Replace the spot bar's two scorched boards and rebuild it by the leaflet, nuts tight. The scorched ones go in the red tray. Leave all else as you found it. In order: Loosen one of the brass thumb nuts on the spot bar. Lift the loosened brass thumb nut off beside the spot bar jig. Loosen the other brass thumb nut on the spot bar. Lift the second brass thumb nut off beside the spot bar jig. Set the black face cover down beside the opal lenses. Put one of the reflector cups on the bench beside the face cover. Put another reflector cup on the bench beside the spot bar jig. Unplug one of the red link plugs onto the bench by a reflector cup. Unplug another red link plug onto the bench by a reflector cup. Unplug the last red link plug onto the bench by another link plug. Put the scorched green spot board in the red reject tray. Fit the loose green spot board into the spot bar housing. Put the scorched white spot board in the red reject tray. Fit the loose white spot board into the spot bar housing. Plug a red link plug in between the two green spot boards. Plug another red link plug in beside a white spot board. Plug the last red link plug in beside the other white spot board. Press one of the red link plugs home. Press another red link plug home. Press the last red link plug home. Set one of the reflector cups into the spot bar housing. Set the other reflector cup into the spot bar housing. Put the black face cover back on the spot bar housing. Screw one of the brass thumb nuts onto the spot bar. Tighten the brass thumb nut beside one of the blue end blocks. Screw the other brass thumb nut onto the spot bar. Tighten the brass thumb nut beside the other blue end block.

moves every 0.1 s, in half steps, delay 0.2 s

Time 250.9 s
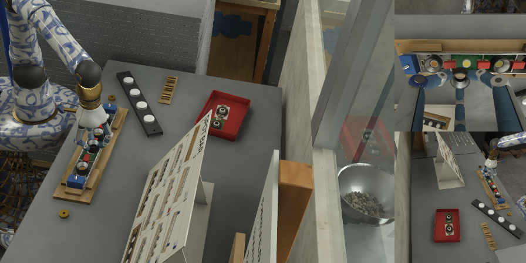C541 R444757526501600499563500578033t500475646i521512645m479511646e388667578

R495524507
R500516503
hold
R500500500
Ri490493496m512495496
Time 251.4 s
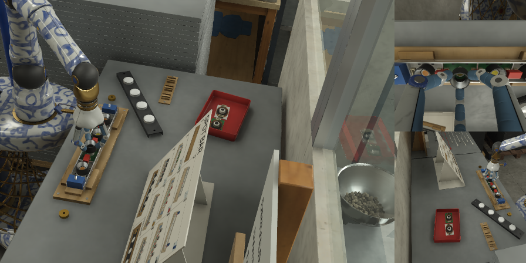C541 R441761529500600500563500578033t500475646i521512645m479511646e387666581

hold
R499504498
R499506498
R500508500
R500508500
R500508500
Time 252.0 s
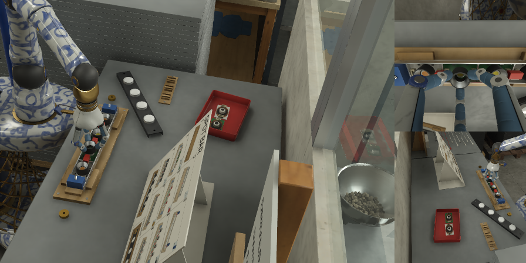C541 R441762529500600500563500578033t500475646i522512646m480512646e387666581

R500508500
R500510500
R500510500
R500508500
R500508500
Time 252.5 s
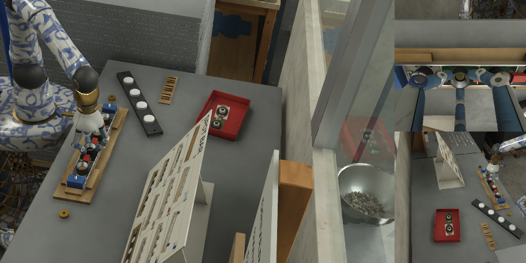C541 R441764529500600500563500578033t500475646i522512646m480512646e388666579

hold
Rm510493495
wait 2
Rt500504499i494497498m506497498
Rt500501500i500500501m501500500
Rt500499500i501500500m499501500
Rt500498500i501501500m499501500
R500500500t500497500i502501500m498501500
R500496500t500496500i502502500m498501500
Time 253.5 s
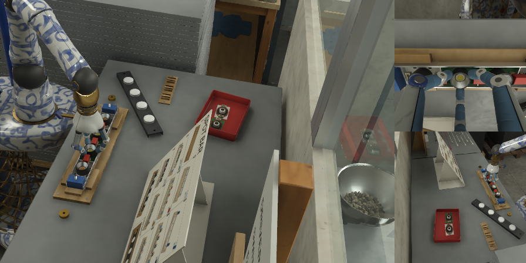C541 R441766529500600500563500578035t500475645i523512646m478513646e388666579

R502482499t500489501i509506500m491505500
R501468502t500481501i513508500m487508500
R505464512500502500500t500479501i515509500m484509500
R511466525500504500500t500482500i516510500m483509500
R519474544500508500500t500484500i516510500m483509500
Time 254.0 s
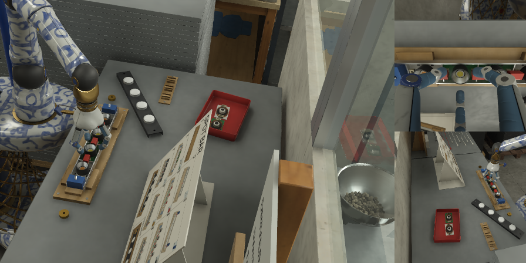C541 R441761530500600500563500578061t500459646i533518646m468519646e387666581

R528482563500512500500t500486500i515509500m485509500
R535490581501516502500t500491500
R540494592501518502500
R542498598502518499500
R544500600502520499500
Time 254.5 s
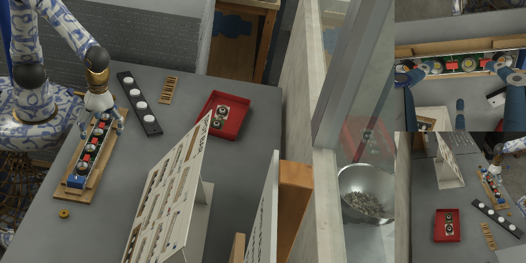C541 R448756546500600499571501571108t500437647i554531647m447531647e387664591

R544502600502520499500
R544502600502520499500
R544500600503518500500
R544500600503518500500
R544502600502520499500
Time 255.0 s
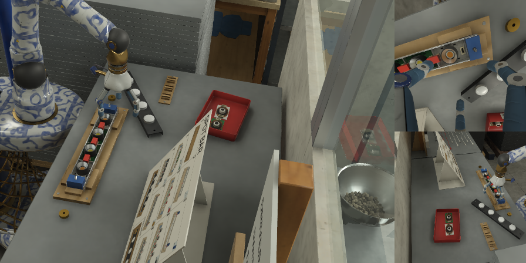C541 R459756573500600499583501556110t500437646i554531647m446531647e387664598

R544504597502520499500e524506464
R540508587503518497500e533508453
R533512572503514497500
R525520557503512500500
R517526538503508500500
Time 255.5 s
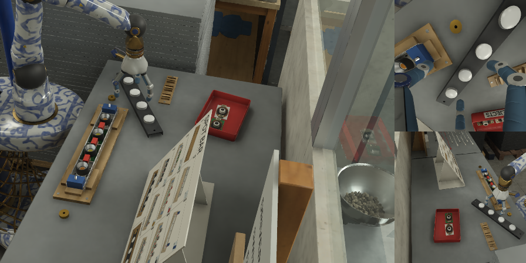C541 R470757598500600499591500541110t500437646i554531647m446531647e394665591

R510532518502504499500
R502534506
R500522500
hold
hold
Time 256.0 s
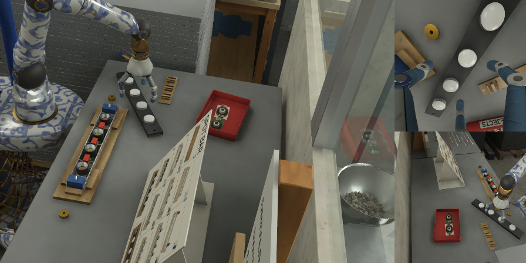C541 R473765605500600500593500537110t500437646i554531647m446531647e402668585

hold
R502512499500498500500
R504526499500496500500
R503532500500496500500
R500532500
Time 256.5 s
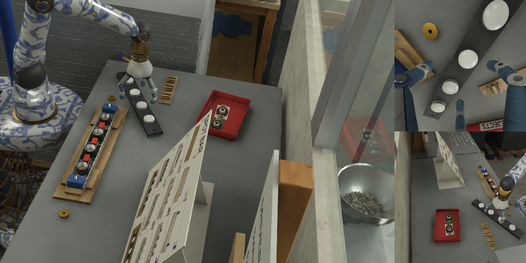C541 R473766605500600500593500537110t500437646i554531647m446531647e403668584

R500524500
R502514499
R500506500
hold
hold
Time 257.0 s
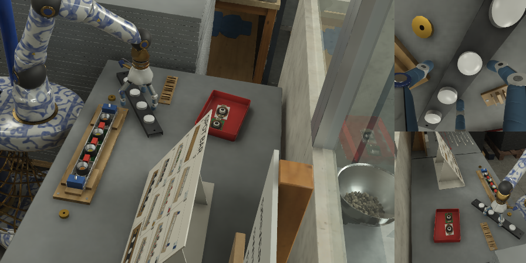C541 R474773605500600500592500539110t500437646i554531647m446531647e407670582

Rt500515500i492495500m508495500
Rt500518501i489494501m511494501
Rt500517500i489494500m511494500
Rt500515500i490494500m511494500
Rt500511499i489493499m510493499
Rt500509499i490493499m510492499
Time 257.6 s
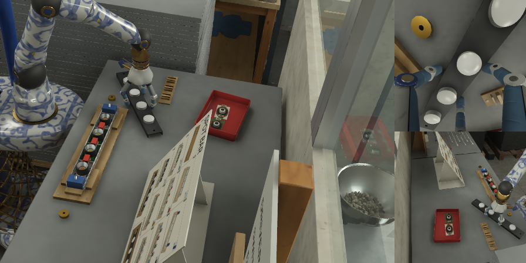C541 R474773605500600500592500539086t500453647i546527647m454527647e407670582

Rt500514498i490492499m509491499
Rt500517496i492491498m508490498
Rt500518496i493490498m507490498
Ri495488498m506488498
Rm505487498
hold
R500498500
R500486500
R499468498
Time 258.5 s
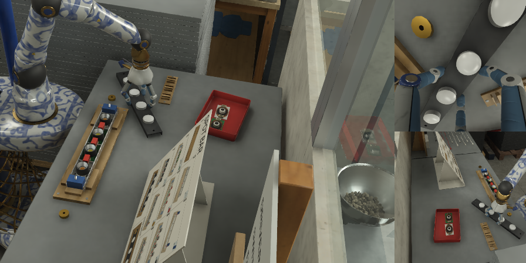C541 R474773605500600500592500539071t500460647i538524647m461524647e407670582

R499450498
R499436496
R495438488500502500500
R490444477500506500500
R485456461500510500500
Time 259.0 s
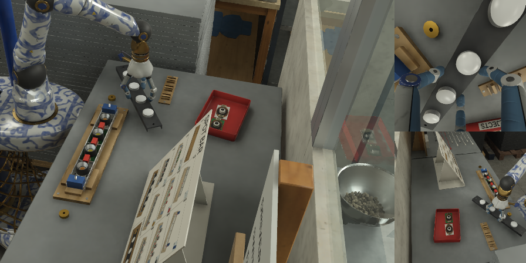C541 R474764605500600500592500539072t500459647i538524647m461523647e402668585

R481466448500514500500
R475478431500516500500
R471486417498518501500
R469492408498522501500
R467498404498522501500
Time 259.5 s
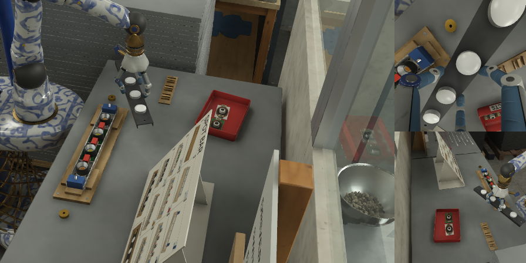C541 R469753593501600500596499529071t500459647i538524647m461523647e392664594

R465500404498522501500
R465498404498522501500
R465498404498524501500
R466498402498524501500
R467498407498522501500
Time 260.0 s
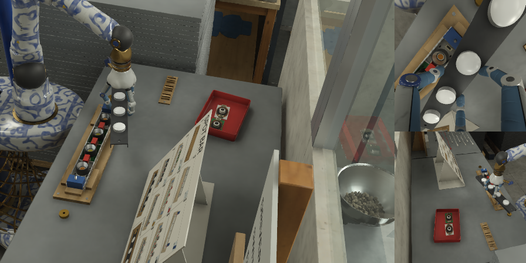C541 R461753567500600500600500509071t500459647i538524647m461523647e389664595

R469500415500520500500
R474502430500516500500e497504466
R480504446498512501500e495504470
R487508464497510500500
R493512480
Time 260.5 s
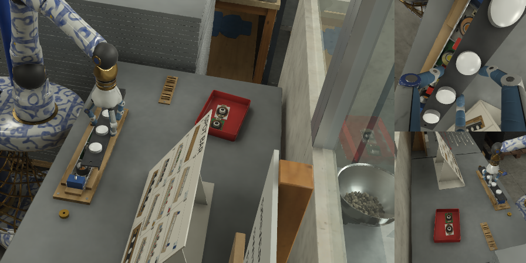C541 R453753544500600501599500490071t500459647i538524647m461523647e389665587

R498508491
R500502497
hold
hold
R489498502
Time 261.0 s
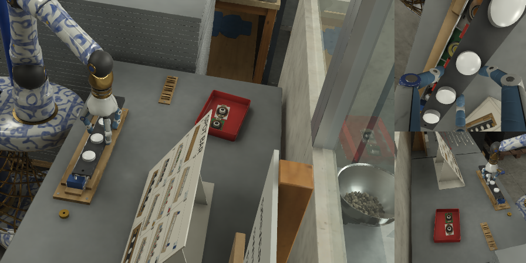C541 R451756538500600500599500485071t500459647i538524647m461523647e388665583

R476500502
R471500504
R474500501
R486500502
R494502502
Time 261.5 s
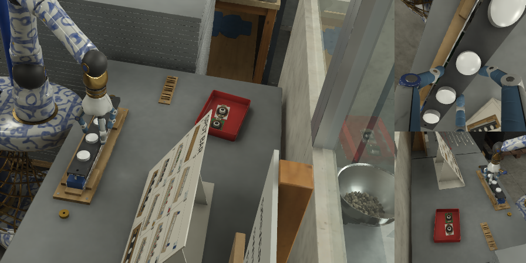C541 R446756538501600500599499485071t500459647i538524647m461523647e387665587

hold
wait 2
R500500500
R500504500
R500506500
R500508500
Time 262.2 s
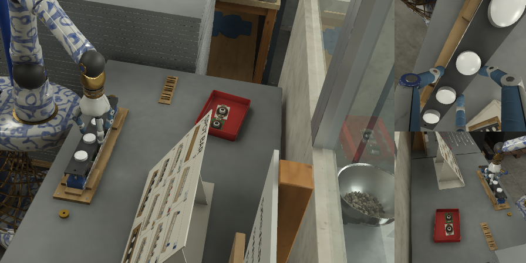C541 R445757539500600500599500485071t500459647i538524647m461523647e387664588

R500508500
R500508500
R500508500
R500508500
R500508500
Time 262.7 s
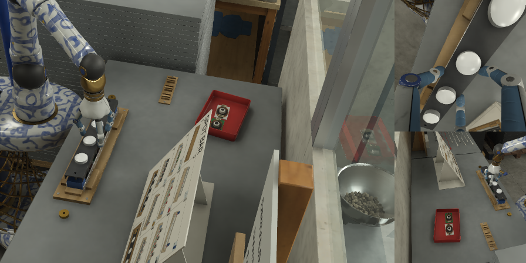C541 R445759539500600500599500485071t500459647i538524647m461523647e387665587

R500506500
R500506500
R500508500
R500508500
R499508498
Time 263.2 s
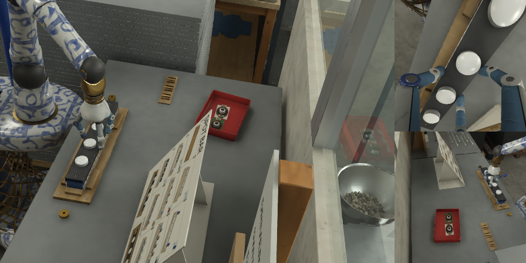C541 R445762539500600500599500485071t500459647i538524647m461523647e387665585

R497508500
R500508500
R501506502
R500496500
R500496500
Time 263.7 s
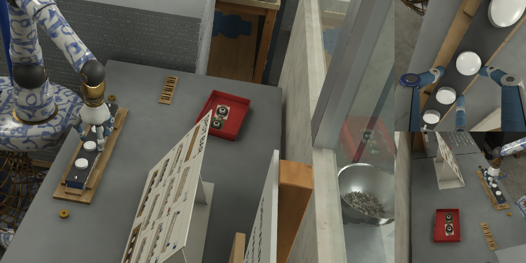C541 R445765539500600500599500485071t500459647i538524647m461523647e388665584

hold
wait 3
Rt500512498i501499500m504494499
R503498500t500503500i500499500m501498500
Rt500499500i501500500m499500500
Rt500498500m498500500
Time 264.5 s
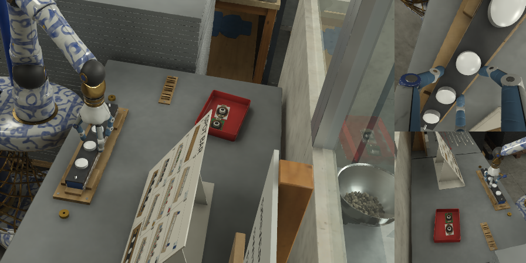C541 R445764539500600500599500485071t500459647i538524646m461523647e388665584

R502498499t500498500i502500500m498500500
R502496499t500498500i503501500m497501500
Rt500492499i506503500m494503500
R501494502t500486499i511505500m490505500
R501480502t500487499i511505500m489505500
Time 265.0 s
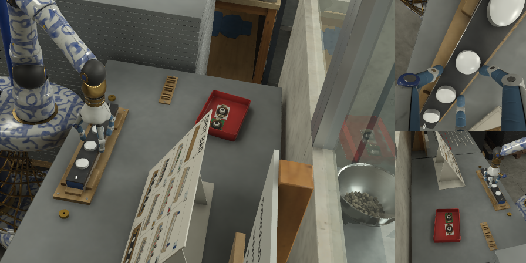C541 R445764538500600500599500485077t500455648i540525647m459525647e388665584

R500468503500498500500i507502500m493503500
R499462508500496500500m498501500
R501462520500492500500
R501470541500480500500
R503480561500466500500
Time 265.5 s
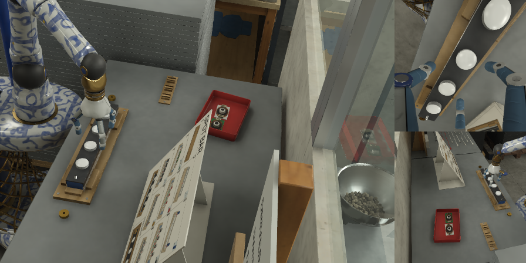C541 R445759539500600500599500486103t500441647i551530647m448530647e387665588

R502490582501452502500
R504496597501444502500
R505500604500440500500
R505504607500440500500e480508572
R506506608501440502500e478510564
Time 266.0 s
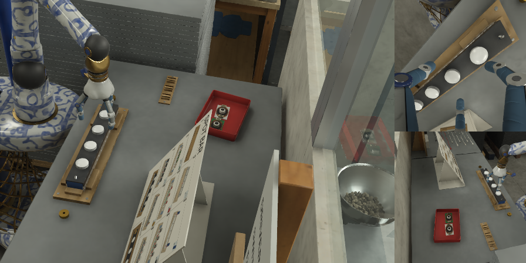C541 R446753557500600500598500521103t500441647i551530647m448530647e385664605

R506506608501438502500
R505506610501438502500
R505506607503440500500
R504510597503444500500e475504517
R503514587501450502500e482502507
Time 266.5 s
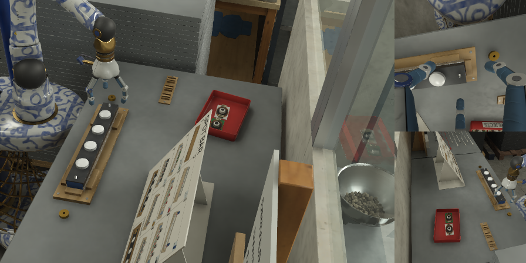C541 R447755586500600499570501571103t500441647i551530647m448530647e377666621

R504520566501462502500e492500494
R502526543503470500500e501498486
R503532521
R501534507502496499500
R500522500
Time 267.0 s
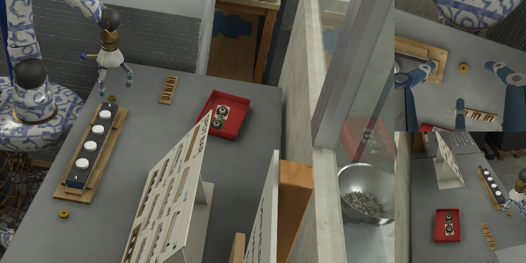C541 R448759606500600499536501593103t500441647i551530647m448530647e373667622

hold
hold
hold
Rt500507500i495497500m504498500
Rt500513500i491495500m509495500
Rt500512500i490494500m510494500
